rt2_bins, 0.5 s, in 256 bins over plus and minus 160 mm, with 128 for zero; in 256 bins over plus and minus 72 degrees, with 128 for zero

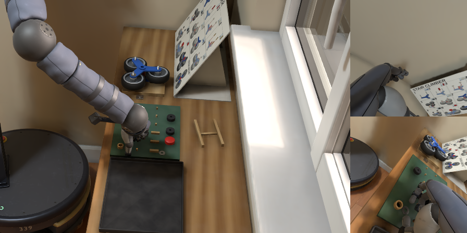R 337 -483 771, 0 0 -100, 26 97 0, 16, tips 17 25 107, 17 69 108, 7 44 74, -10 40 66, -22 39 59. L 610 -23 1313, 0 0 -100, -100 0 0, 96, tips 15 12 123, 21 -106 124, 4 -106 125, -13 -107 122, -28 -104 102. Camera 111 -1605 1815, 24 74 -63, 97 -24 8

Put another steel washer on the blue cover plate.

0 128 128 124 128 128 128 216 128 130 128 128 126 128 128 128 128 128 128 128 128 128 128 128 128 128 128 128 128 0 128 128 128 128 128 128 128 128 128 128 128 128 128 128 128
